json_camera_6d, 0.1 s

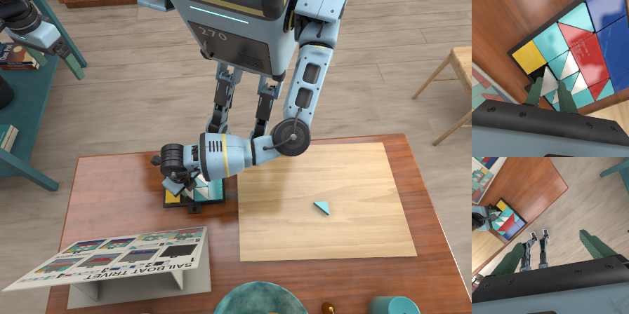R -438 -224 698, 3 45 89, -91 -35 21, 110. L -156 105 924, 3 46 89, 66 -68 33, 30. Camera 918, -2 -45 -89
{"right": {"position": [-0.438, -0.224, 0.698], "rotation": [-0.408, 0.819, -0.405, -0.913, -0.353, 0.206], "gripper": 0.110}, "left": {"position": [-0.156, 0.105, 0.924], "rotation": [-0.755, -0.572, 0.321, 0.655, -0.681, 0.326], "gripper": 0.030}}

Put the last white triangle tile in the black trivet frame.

{"right": {"position": [-0.438, -0.225, 0.698], "rotation": [-0.408, 0.818, -0.405, -0.912, -0.354, 0.206], "gripper": 0.110}, "left": {"position": [-0.156, 0.106, 0.926], "rotation": [-0.755, -0.572, 0.322, 0.655, -0.681, 0.326], "gripper": 0.026}}
